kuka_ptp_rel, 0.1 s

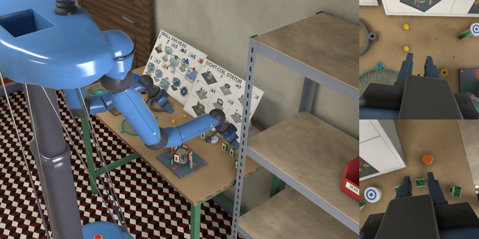R joints 1 18 73 -3 -62 6, 656 -238 66, 49 -6 -87, -12 -99 0, 34. L joints -12 0 104 0 -71 0, 550 120 117, 54 -11 -83, -20 -98 0, 26. Torso joints 758. Base. Camera -591 -1430 1403, 50 65 -57, 79 -61 0

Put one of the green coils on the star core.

R: PTP_REL {A1 -0.01, A2 1.00, A3 -3.03, A4 -0.33, A5 2.21, A6 0.38}
